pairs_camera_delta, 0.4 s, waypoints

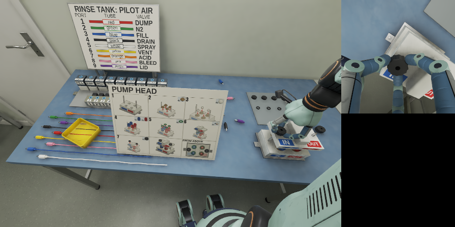R 420 63 544, 0 59 80, 100 1 0, 29, tips 0 -23 146, 19 11 147, -20 11 146. Base. Head -10 53. Camera 610, 0 -60 -80

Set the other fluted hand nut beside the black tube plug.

position x=+1 y=-1 z=-2 rotation rx=+0.1 ry=-29.3 rz=-39.9 grip=-15 thumb thumb_x=+0 thumb_y=+10 thumb_z=-4 index index_x=-14 index_y=-8 index_z=-6 middle middle_x=+13 middle_y=-6 middle_z=-6 | base forward=+0 left=+0 turn_left=+0.0
